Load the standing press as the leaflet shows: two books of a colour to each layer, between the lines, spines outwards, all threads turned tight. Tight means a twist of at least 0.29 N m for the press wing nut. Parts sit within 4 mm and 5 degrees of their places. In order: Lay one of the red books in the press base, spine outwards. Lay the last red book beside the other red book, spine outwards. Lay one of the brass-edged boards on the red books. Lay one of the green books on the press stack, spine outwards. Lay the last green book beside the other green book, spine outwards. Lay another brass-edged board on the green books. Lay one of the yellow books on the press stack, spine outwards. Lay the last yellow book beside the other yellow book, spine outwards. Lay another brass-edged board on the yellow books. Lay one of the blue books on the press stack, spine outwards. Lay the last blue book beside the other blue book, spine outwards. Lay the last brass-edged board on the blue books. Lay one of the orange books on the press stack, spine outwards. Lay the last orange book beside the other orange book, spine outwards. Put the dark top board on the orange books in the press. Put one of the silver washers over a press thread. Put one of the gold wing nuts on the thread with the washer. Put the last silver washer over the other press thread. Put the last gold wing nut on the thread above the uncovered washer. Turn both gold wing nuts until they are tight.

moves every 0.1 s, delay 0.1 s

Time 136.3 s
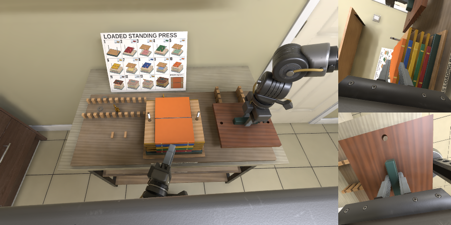C557 R578645334500600500503500400022e626544313 L501642302537506593506599491032e412642228

R473449501e488466505 L458504497483519491540
R467455501e479470510 L464500499482520493540
R460461501e471473515 L471495502481521495540
R454468501e462478519 L476492504481522497528
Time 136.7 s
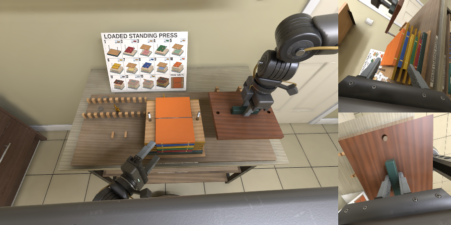C557 R568626334499600500503500400022e618531317 L486643301561521576511593465089e378624244

R448476501e456481521 L479490505481522499500
R445482501e452485521 L479490505480521500500
R444487501e448491520 L479489507479516502500
R442491501e446493518 L478487511478511505500
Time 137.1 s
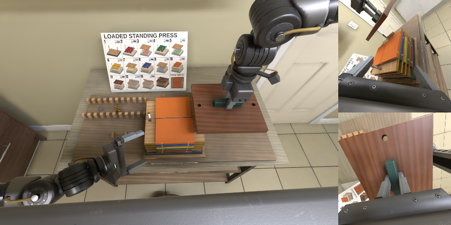C557 R547618334500600499503499400022e599525325 L477639303579537548500580440110e359595261

R442495500e444497516 L478485516478505509500
R442497500500499500500e443499513 L477484519478500512500
R445500501e445500509 L477483522478496515500
R449502501e449503506 L477481524478493516500
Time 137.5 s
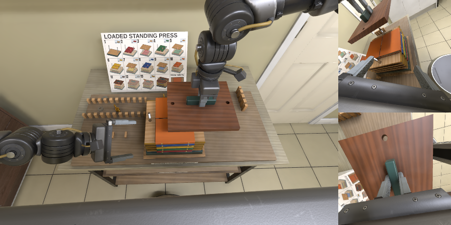C557 R523616335500600499504499400022e576525331 L468633309575558530489557418110e356574274

R458503500e458503503 L482477525478491517500
R469503500 L489473524478491518500
R483504500501500500500 L499467523479490519500
R493503500 L508462521480489519500
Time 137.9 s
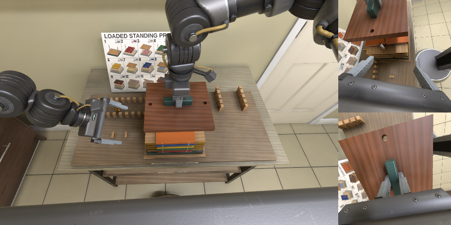C557 R507618335500600499504499400022e563527331 L461623319557581517491527404110e366552293

L514462517483490516500
L516466513486491513500
L513475508491494509500
L508484504494496506500
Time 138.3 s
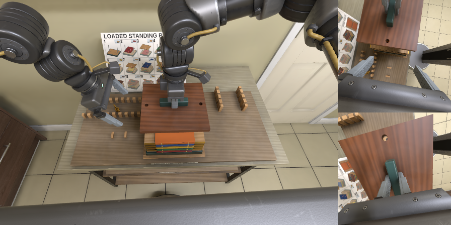C557 R505620335500600500504500400022e561527331 L465609325538593504502503400110e381534306

L503492501
hold
hold
hold
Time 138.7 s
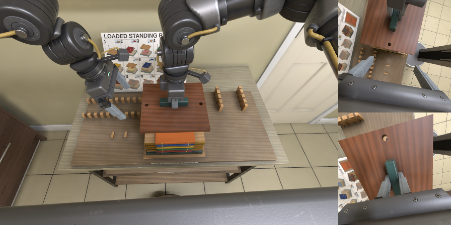C557 R506619335500600500504500400022e562527331 L466606326534594501504500400110e385532308

hold
hold
hold
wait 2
R501504499
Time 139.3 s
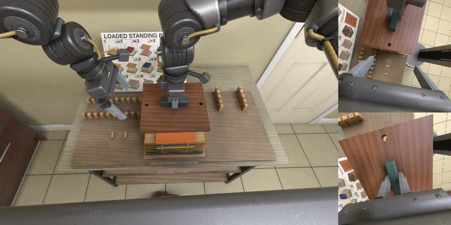C557 R506619335500600500504500400022e561527331 L467606326534594501504500400110e384532308

R502510499
R502514499
R500513500
R500512499
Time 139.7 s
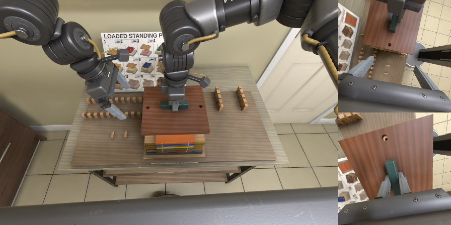C557 R506625335500600500504500400022e561531332 L466606326534594501504500400110e384532308

R500510499
R500507499
R500503499
R500501499
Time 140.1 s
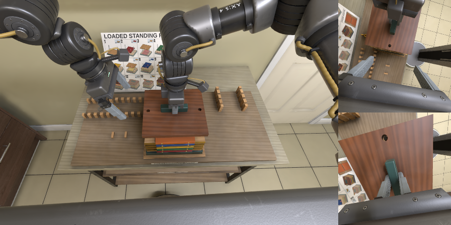C557 R506629335500600500504500400022e561534333 L466606326534594501504500400110e384532308

hold
hold
hold
R500499499 L498503503500498501460
R500502499500501501500 L494508508499494501460
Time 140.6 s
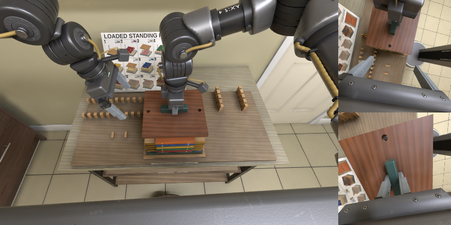C557 R506630335500600500504500400022e561535333 L466606327534594502505500400110e385532308

R500507500 L487515516499488501460e495507498
R500511500 L480521523498483501460
R500513500 L473528531498477502460
R500512499 L469534536498473503469
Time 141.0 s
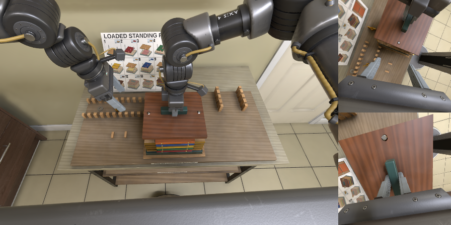C557 R506633335499600500503500400022e561537333 L460613334532595505523498403067e383535307

R500509499 L466537539498471503500
R500506500500500500522 L466538539497470503500
R500503500 L466537539498470503500
R500501499 L466537539498470504500e506519506
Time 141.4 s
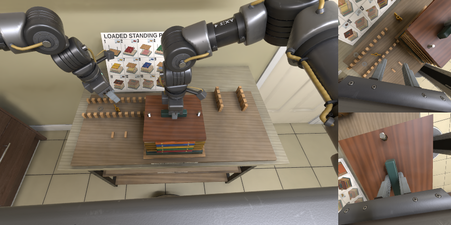C557 R506638335500600500503500400024e560541334 L445630352523596513564495423044e381547308

L465537540498470504500e511518508
L466537540498470503500e514519509
L466537539498470503500e517523510
L467537539498470503500e523525512
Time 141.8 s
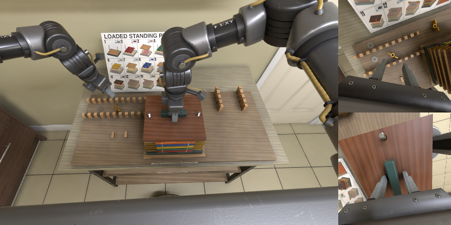C557 R506638335500600500503500400044e560542334 L432644366514598517587496452044e385553310

R500497500 L467537537498471503500e528526513
R500491501 L469535535498473503500
R500486502500497500500 L475531529499477503500
R499481504500493500500 L482525523499482502500
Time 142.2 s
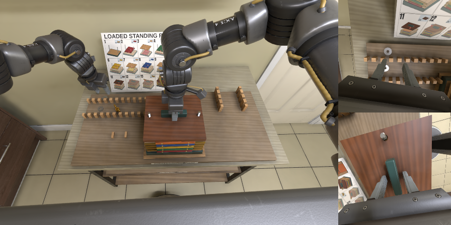C557 R506636335499600500503500400044e561540334 L419659380503599516599498489044e396563316

R496476509501488500500e498479497 L489516514500489502500
R494474515502483500483e496476496 L494509508501495501500
R493478525503478500500e492477495 L498503503501498500500
R492484535503474500500 L499501501
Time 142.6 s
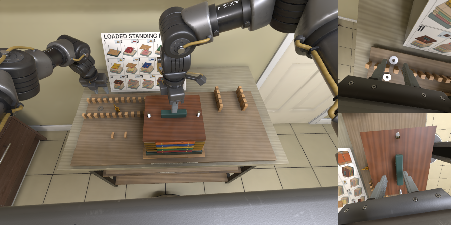C557 R504626342499600502527503404039e559530332 L414665385500599516600500504044e408571319

R493496544504472501500
R495507551505471501500
R496520552505471502500
R494529550505472503500
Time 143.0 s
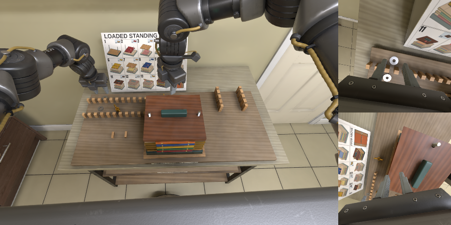C557 R501626358497600506559507419027e556529332 L414665385500599516600500504044e408571319

R492540543505472504500
R490548536504472504500
R490554527503472505500
R489554521502474505500e483556496
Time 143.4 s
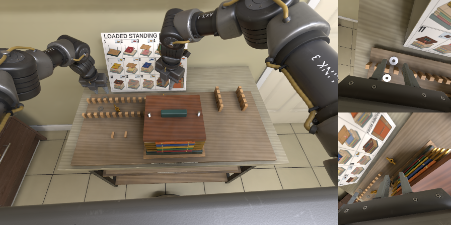C557 R497646376487599507587515454027e546547332 L414665385500599516600500504044e408571319

R491548514502479505500e485555495
R492540509501484504500e481547491
R496526505501491502500e485530492
R497515501501495501500
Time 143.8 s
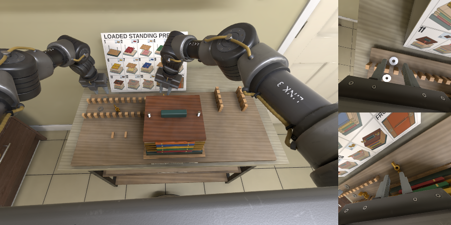C557 R494661381481598504595520475027e541563330 L414665385500599516600500504044e408571319

R499506500
hold
hold
hold
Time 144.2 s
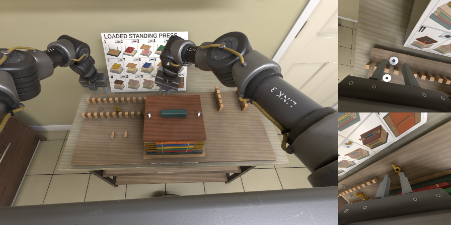C557 R494663381480598505595520477027e538567329 L414665385500599516600500504044e408571319

hold
hold
R500500500 L500500501
hold
hold
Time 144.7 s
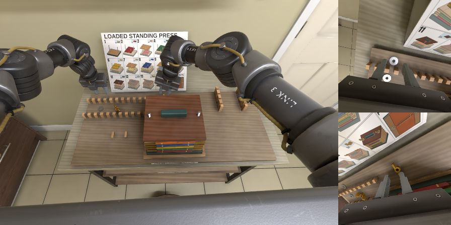C557 R494663381480598505595520477027e539567329 L414665386500599516600500504044e408571319

hold
R500505500500503500500 L500504499
R501512500500505501500 L500510499
R501522500 L500518499500500501500
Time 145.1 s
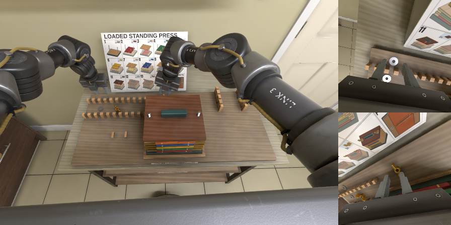C557 R494665381480598505595520475027e538568329 L414666386500599516600500504044e409571319

R501527500 L500523500
R500524500500500500500 L501521500
R500517500500500500483 L500515500500500500475
R499508500 L499507500
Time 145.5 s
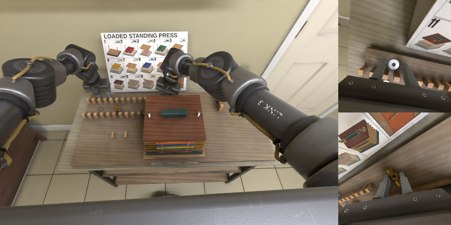C557 R494675381480598505594521473027e533579323 L414675385499599516600500504038e416579319

R500504499 L500504499
R500500500 L500500500
hold
hold
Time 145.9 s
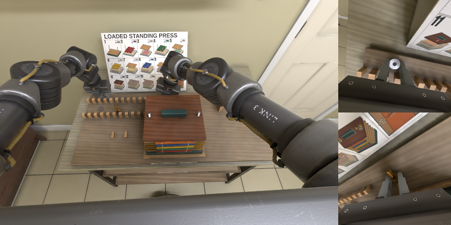C557 R494676381480598505594521473018e532580323 L414676385499599516600500504027e417580319

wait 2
R500499500 L500499500
R500496500 L500496500
R501491500 L501491500
R506483500500500499500 L505483499500502500500
